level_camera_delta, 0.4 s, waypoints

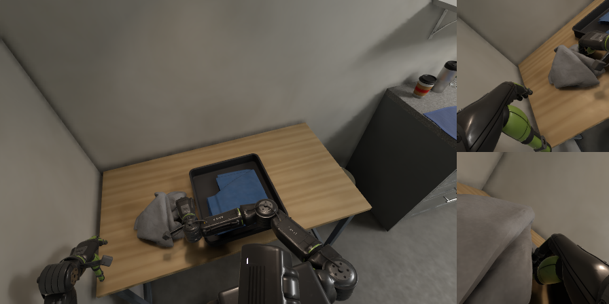R -255 1009 555, -18 87 46, -32 -50 81, 0, tips 15 39 125, 22 51 126, 4 51 126, -13 50 122, -28 53 109. L -452 821 264, 0 100 0, 29 0 -96, 96, tips 15 12 123, 21 -106 124, 4 -106 125, -13 -107 122, -28 -104 102. Base. Camera 1029, -3 75 66, 100 4 0

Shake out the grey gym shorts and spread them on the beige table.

R500503501500500500500t506542476i496475487m501486492r500498500l501495500 L499500501500500500500
